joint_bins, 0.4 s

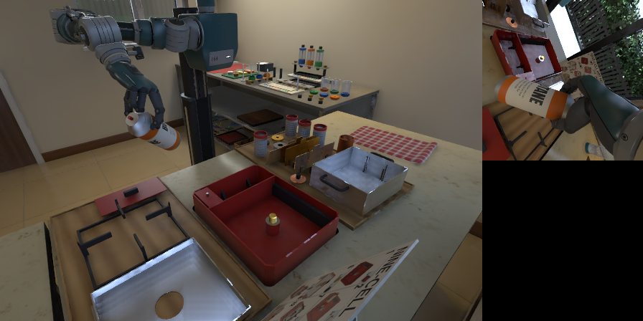R joints 63 106 -64 106 100 -49 -31, 426 -503 1050, 11 -25 -96, 90 43 -1, 58, tips 13 10 124, 24 82 126, 7 83 125, -10 43 56, -22 42 51. Torso joints 711. Base. Camera 1025 -724 1277, -64 58 -50, 68 73 -2

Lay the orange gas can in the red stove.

148 119 121 121 137 105 171 115 128 128 128 128 128 128 128 128 128 128 128 128 128 128 128 128 128 128 128
